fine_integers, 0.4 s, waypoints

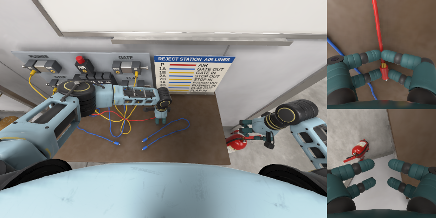R 288 -387 131, 0 0 -100, 29 96 0, 20, tips 19 -18 109, 19 18 109, -19 18 109, -19 -18 109. L 410 31 8, -2 10 -99, 99 10 -1, 0, tips 19 6 109, 19 -8 110, -19 -6 108, -19 19 107. Base. Head 1 62. Camera 118 -1 676, 47 1 -88, 2 -100 0
28825,-38685,13077,-4618,-31072,-40,1959,1857,-1787,10910,1857,1792,10892,-1857,1792,10892,-1857,-1781,10902,41005,3083,760,-20478,-22679,-920,0,1857,642,10948,1857,-763,10961,-1857,-630,10787,-1857,1870,10739,0,0,0,221,10790

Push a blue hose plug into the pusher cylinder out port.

28803,-38672,13071,-4618,-31070,-24,2039,1857,-1844,10858,1857,1818,10906,-1857,1818,10906,-1857,-1826,10910,41162,3124,-652,-20508,-22792,-972,0,1857,84,10558,1857,91,10360,-1857,-35,10369,-1857,1271,10471,-4,-1,0,215,10784
